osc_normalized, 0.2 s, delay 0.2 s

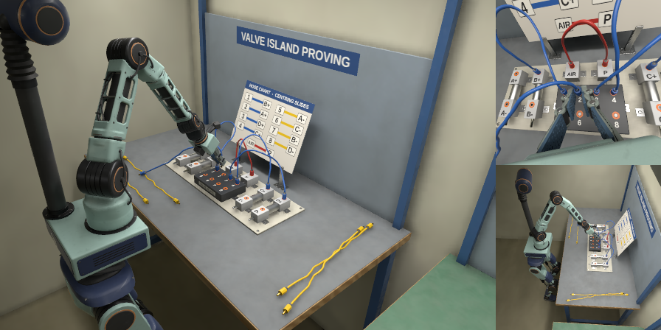R 571 202 127, 58 15 -80, 25 -97 0, 16. Base. Camera -257 -981 899, 56 67 -48, 77 -63 2

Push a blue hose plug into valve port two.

[0.004, 0.002, -0.056, 0.000, 0.000, 0.000, 1.00, 0.000, 0.000, 0.000]
